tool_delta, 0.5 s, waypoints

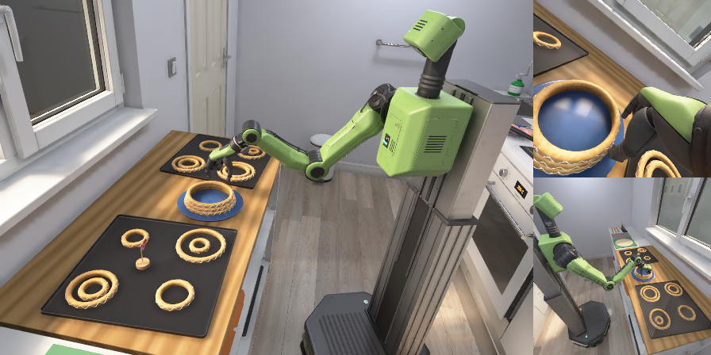R -131 684 1188, -4 100 1, -99 -5 15, 39, tips 15 9 125, 15 83 125, 6 43 74, -10 40 67. Base. Camera 758, 4 49 87, 100 -7 0

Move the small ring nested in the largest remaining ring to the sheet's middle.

R401481515503499540492t499505500i500497500m500500500r500500499 B500500500
